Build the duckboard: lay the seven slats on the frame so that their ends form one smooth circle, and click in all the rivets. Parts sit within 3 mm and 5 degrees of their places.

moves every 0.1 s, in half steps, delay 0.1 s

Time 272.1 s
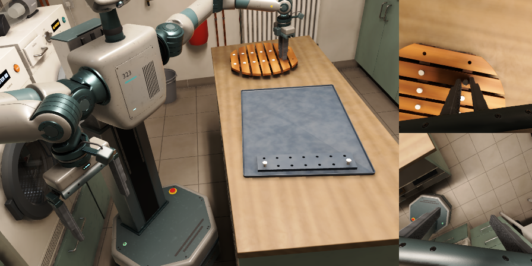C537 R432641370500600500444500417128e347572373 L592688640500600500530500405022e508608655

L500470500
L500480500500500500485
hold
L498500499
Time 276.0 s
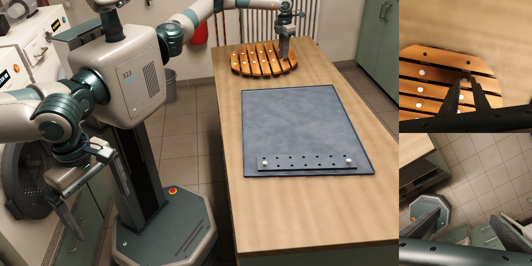C537 R432641370500600500444500417128e347572373 L592684639500600500530500405028e509609655

L506464377
L506480360
L508490354
L508494354
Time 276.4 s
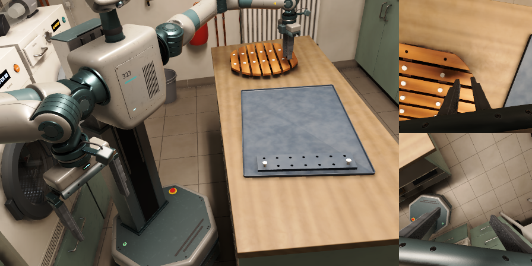C537 R432641369500600500444500417128e347572373 L593678620500600500530500405028e514609652

L508496354
L506496353
L506498353
L506498353
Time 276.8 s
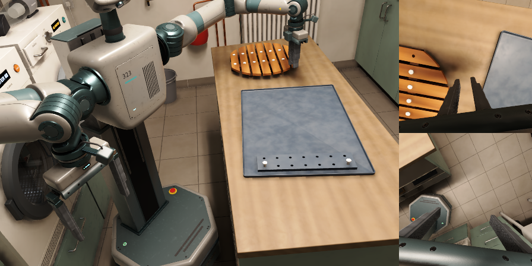C537 R432641370500600500444500417128e347572373 L595678599500600500530500405028e524613646

L508498354
L508498354e580522425
L509496353e579518417
L508496354e580512408
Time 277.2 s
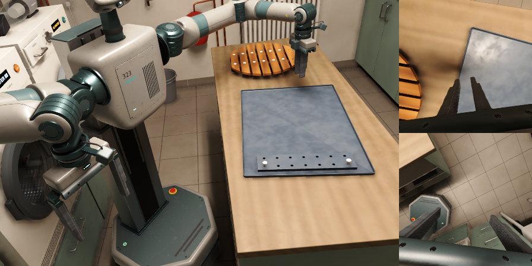C537 R432641369500600500444500417128e347572373 L596678571500600500530500405028e537617635

L508496354e577518402
L508496354e573518397
L509498353e570516391
L508498354
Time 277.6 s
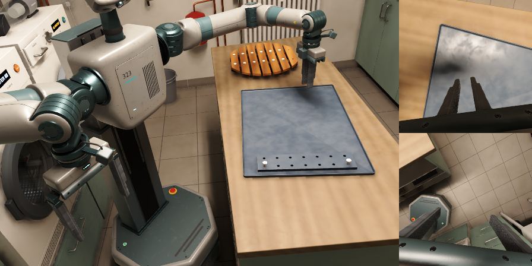C537 R432641369500600500444500417128e347572373 L598678547499600500530500405028e550620619

L508498354
L508496354
L508498354
L508498354
